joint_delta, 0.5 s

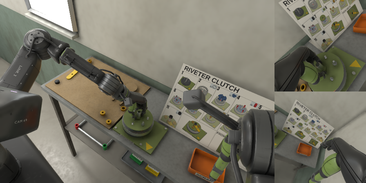R joints 6 124 38 98 -61 87 -152, 357 -339 382, 0 0 -100, 100 0 0, 96, tips 15 -12 123, 21 106 124, 4 106 125, -13 107 122, -28 104 102. L joints 118 27 -114 110 75 -48 81, 483 -4 93, -5 -20 -98, -96 27 -1, 12, tips 16 -28 124, 15 -65 125, 7 -45 63, -10 -43 56, -22 -42 51. Torso joints 322. Base. Camera 79 -305 736, 56 44 -70, 67 -74 7

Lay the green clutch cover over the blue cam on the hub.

L506501505499513494492512t500508500i500492500m500502507r500501504l501502505 B500500500
